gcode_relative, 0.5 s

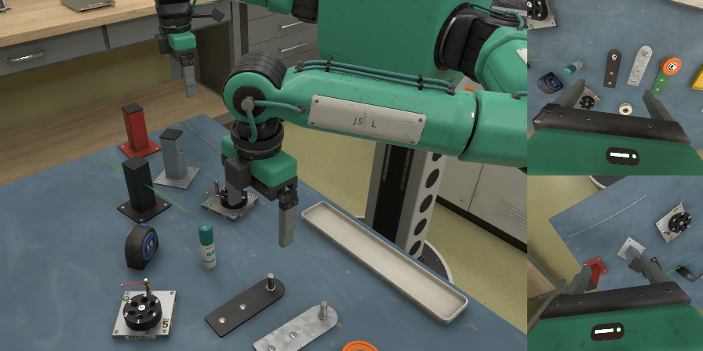R 492 -230 208, 0 1 -100, 23 97 1, 93. L 639 223 195, 0 0 -100, 0 100 0, 110. Camera 963 635 648, -51 -63 -59, -77 63 -1

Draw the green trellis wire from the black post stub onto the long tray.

T1 G91 G1 X74.1 Y15.3 Z-11.9 A0.1 B0.0 C-20.6 S67.0
